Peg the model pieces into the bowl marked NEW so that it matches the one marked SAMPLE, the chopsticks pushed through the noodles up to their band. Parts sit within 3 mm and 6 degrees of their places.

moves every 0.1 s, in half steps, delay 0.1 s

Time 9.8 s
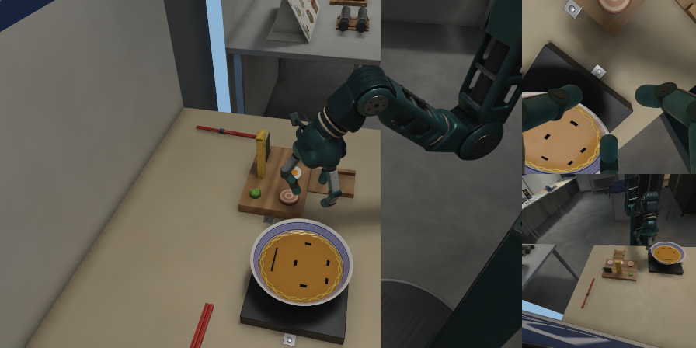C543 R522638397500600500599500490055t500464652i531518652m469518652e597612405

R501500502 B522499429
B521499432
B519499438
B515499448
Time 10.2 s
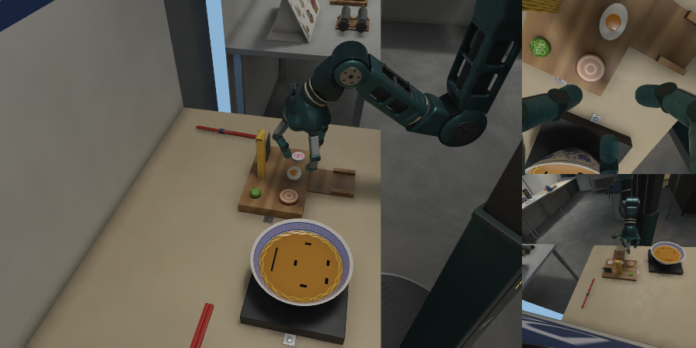C543 R520638423500600500595500469055t500464652i531518652m469518652e595612415

B512499461
R502498496 B508500476
R500498494 B503500490
hold
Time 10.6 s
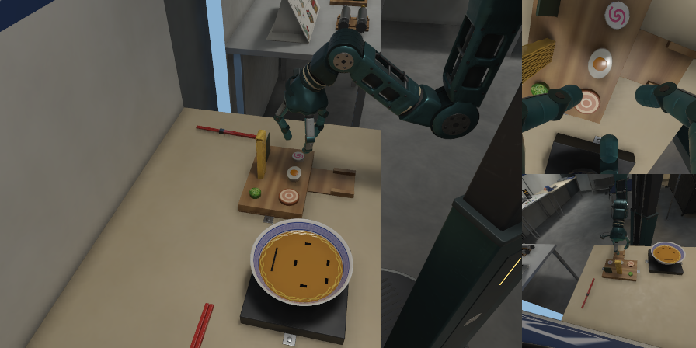C543 R521638433500600500592500461055t500464652i531518652m469518652e595612419

hold
hold
hold
hold
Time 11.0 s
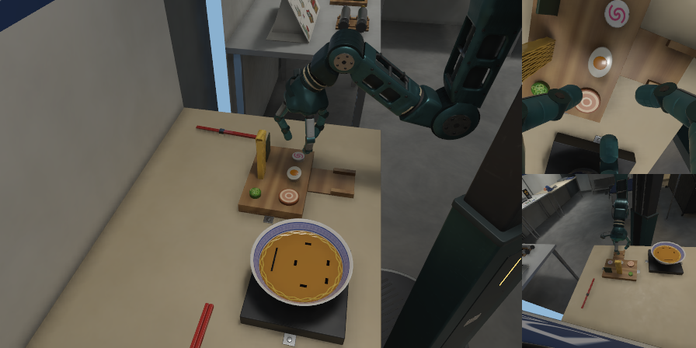C543 R521638432500600501592500461055t500464652i531518652m469518652e595612419

E502500
E517499
E546497
E580495
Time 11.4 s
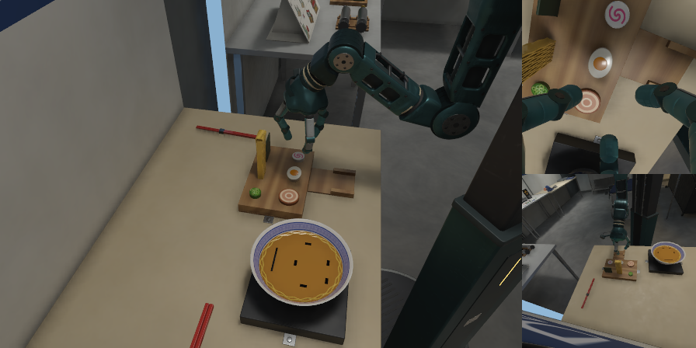C543 R521638432500600500592500462055t500464652i531518652m469518652e595612419

E609493
E627492
E630492
E618493
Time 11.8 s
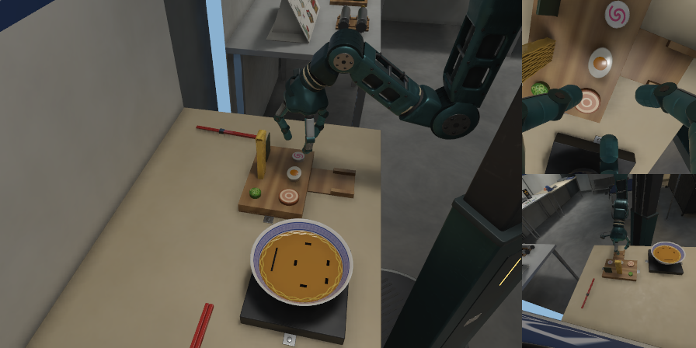C543 R521638432500600500592500462055t500464652i531518652m469518652e595612419

E591495
E556497
hold
hold
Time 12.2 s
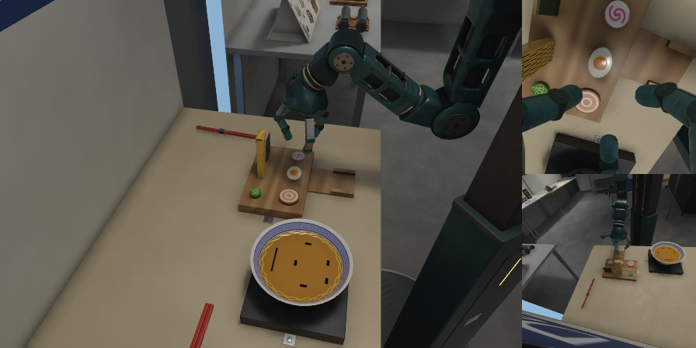C543 R521638432500600500592500461055t500464652i531518652m469518652e595612419

hold
hold
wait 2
R500512502500502500500
R501528506500504500500
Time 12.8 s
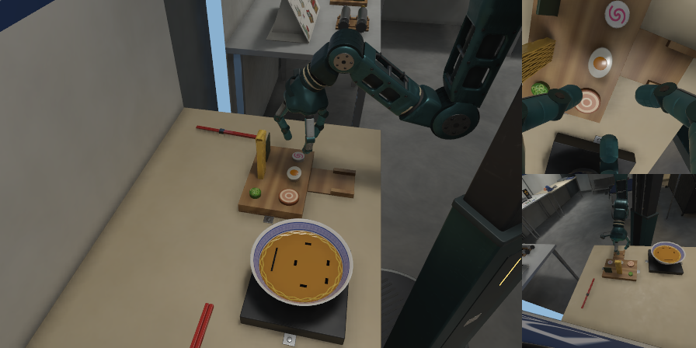C543 R521638432500600500592500461055t500464652i531518652m469518652e595612419

R501542508500506502500
R499554510498508502500
R496570512498510500500
R490582511500508500500
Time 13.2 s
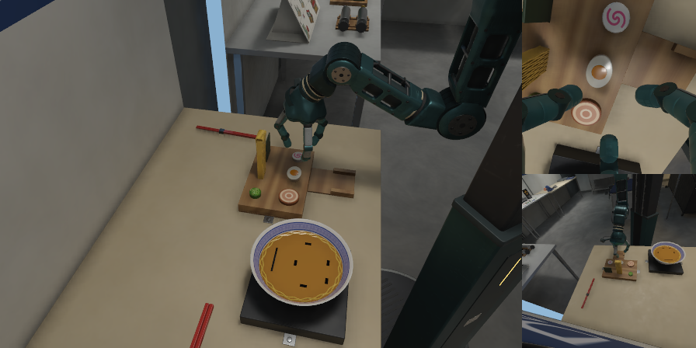C543 R521649434500600499590500457055t500464652i531518652m469518652e599612418

R483578507
R479564503502502500500
R486550502
R496540501
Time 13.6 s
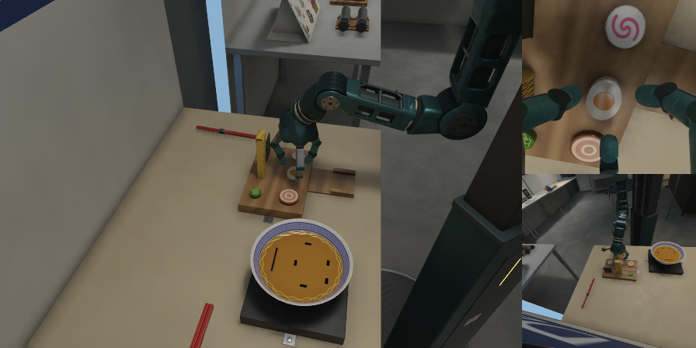C543 R517665436501600500589499454055t500464652i531518652m469518652e598612418

R502526500
R502512498
hold
R502506500
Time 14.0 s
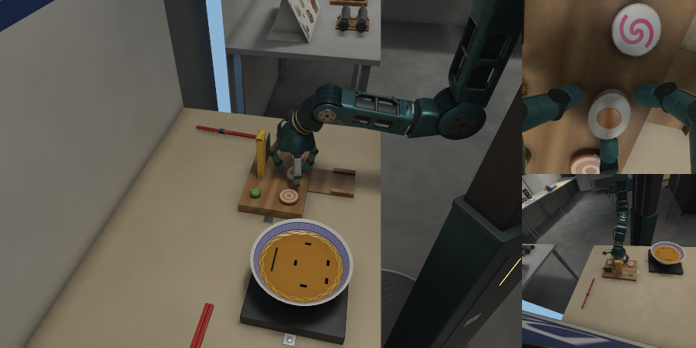C543 R517669436500600500589500454055t500464652i531518652m469518652e598612418

hold
Ri501501501m499501501
Rt500502500i499499501m501499501
R502504498t500505500i497498500m503498500
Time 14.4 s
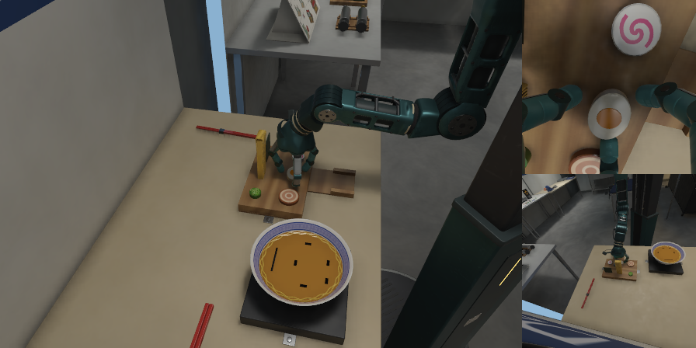C543 R517669436500600500589500454055t500464652i531518652m469518652e598612418

R503502496i496498500m504498500
Rt500504500i496498500m504498500
Rt500504500i496498500m504498500
Rt500504500i496498500m504498500
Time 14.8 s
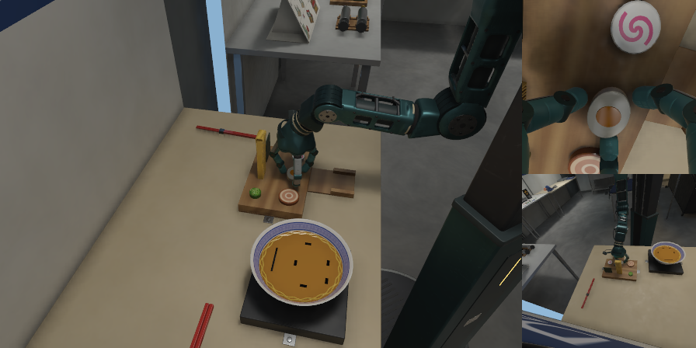C543 R517669435500600500589500454046t500470652i528516652m472516652e598612418

Rt500504500i496498500m504498500
Rt500504500i496498500m500500501
Rt500499500i496498500
R502504500t500503499i496498499m505497499
Rt500508497i490494496m512493496
Rt500514494i484491492m518489492
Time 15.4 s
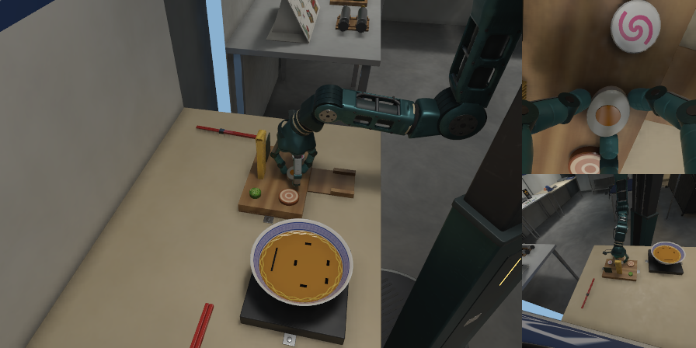C543 R517669435500600500589500454040t500473652i524514652m473515653e598612418

Rt500514494i483490492m518489492
R500500500
R502492500i484491493m517490493
R502482500500502500500
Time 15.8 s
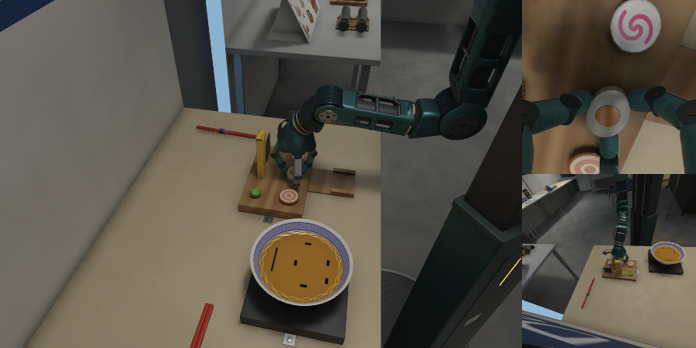C543 R517669435500600500589500454038t500474652i523513652m475514652e598612418

R500468498498506502500
R503460494496512501500
R504464488493530505500
R505476481489546506500
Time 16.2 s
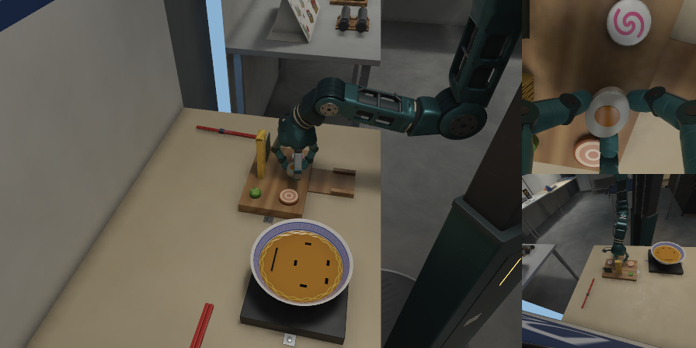C543 R517662434499600498585500447037t500474652i523513652m476514652e599612418

R506486475485560508500
R506494471482568509500
R506498471480572509500
R505500468478572509500
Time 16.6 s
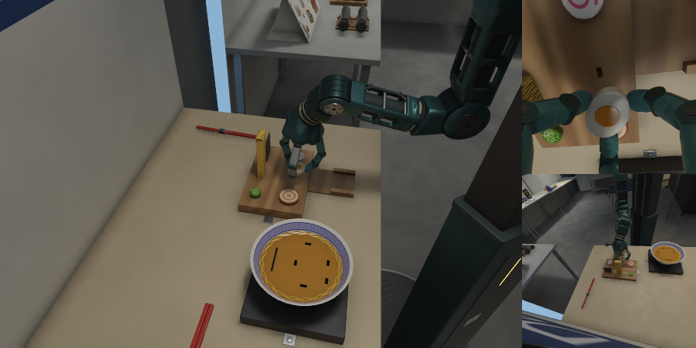C543 R519660428488599489552496415037t500474652i523513652m476514652e600612419

R505500468476572509500i485490493m515490493
R507500469475572506500
R507500467473572506500
R505500466473570506500i485490493m515490493
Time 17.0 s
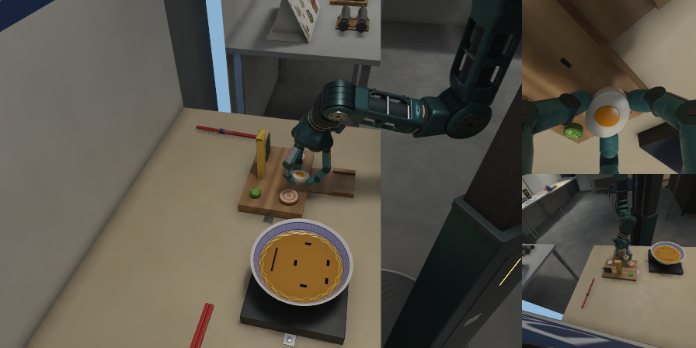C543 R520659421474595482501481402037t500474652i523513652m476514652e600612419

R505502468473570506500i485490493m515490493
R505502468471570506500i485490493m515490493
R507500467469570505500i485490493m515490493
R507498467469570505500i485490493m515490493
